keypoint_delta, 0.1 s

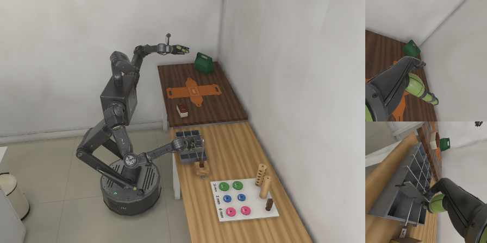R 76 1371 1427, 57 81 9, -1 -10 99, 0, tips 15 38 125, 24 49 125, 6 53 125, -10 38 58, -22 42 51. L 45 990 2127, 97 25 -7, -1 -24 -97, 96, tips 15 12 123, 21 -106 124, 4 -106 125, -13 -107 122, -28 -104 102. Base. Camera 1441, 0 62 78, 100 -1 0

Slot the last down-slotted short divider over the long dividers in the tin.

R498505500501500500501500500t505524490i498494498m500491495r500501500l501499501 L500500500500500500500500501m500500500 B500500500
